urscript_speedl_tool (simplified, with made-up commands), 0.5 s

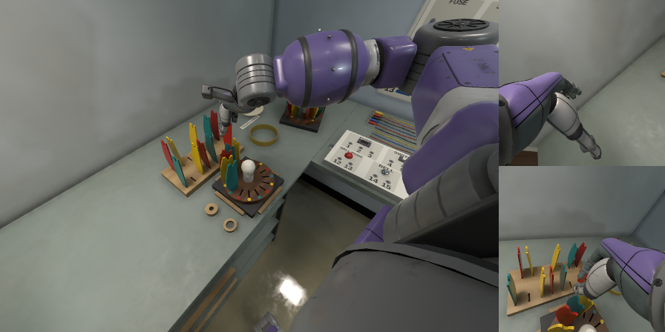R -76 339 427, -29 96 -2, -17 -3 98, 3, tips 15 34 124, 16 59 126, 7 44 69, -10 40 64. L -462 145 44, 0 100 0, 65 0 -76, 96, tips 15 12 123, 21 -106 124, 4 -106 125, -13 -107 122. Base. Head -41 49. Camera 558, 0 76 65, 100 0 0

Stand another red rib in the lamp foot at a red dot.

right: speedl(in_tool([0.038, 0.242, 0.017, -0.26, -0.17, 1.17]), a=5)
right: rq_move(248)
right: set_thumb([0.000, 0.000, 0.000])
right: set_index([0.000, 0.000, 0.000])
right: set_middle([-0.001, 0.000, 0.007])
right: set_ring([0.000, 0.000, 0.002])
left: speedl(in_tool([0.000, 0.000, 0.000, 0.00, 0.00, 0.00]), a=5)
left: rq_move(0)
left: set_thumb([0.000, 0.000, 0.000])
left: set_index([0.000, 0.000, 0.000])
left: set_middle([0.000, 0.000, 0.000])
left: set_ring([0.000, 0.000, 0.000])
set_base([0.000, 0.000, 0.000])
set_head([0.00, 0.00])
